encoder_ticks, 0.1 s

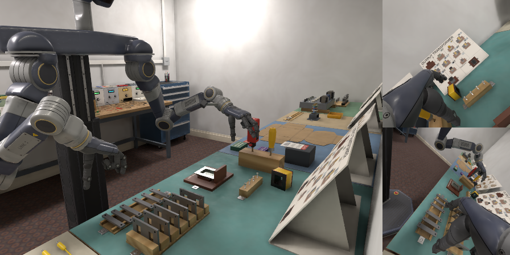R joints 73 33 -69 115 77 -106 -59, 332 -171 164, 0 4 -100, 0 100 4, 96, tips 15 -9 124, 24 101 126, 6 102 125, -10 40 66, -21 39 59. L joints 88 33 -67 105 53 -60 -20, 508 354 183, 35 -6 -93, -92 16 -36, 96, tips 15 9 124, 23 -102 126, 6 -102 125, -10 -40 66, -22 -39 60. Torso joints 629. Base. Camera 934 -541 479, -59 77 -25, 79 61 -2
2879,2425,1261,3355,2921,847,1377,96,15,-9,124,24,101,126,6,102,125,-10,40,66,-21,39,59,3047,2428,1286,3240,2647,1369,1820,96,15,9,124,23,-102,126,6,-102,125,-10,-40,66,-22,-39,60,629,0,0,2048

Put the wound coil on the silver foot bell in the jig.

2877,2425,1261,3354,2921,848,1377,95,15,-9,124,24,102,126,6,103,125,-10,40,66,-21,39,59,3008,2454,1297,3208,2640,1373,1839,96,15,9,124,23,-102,125,6,-102,125,-10,-40,66,-21,-39,60,629,0,0,2048
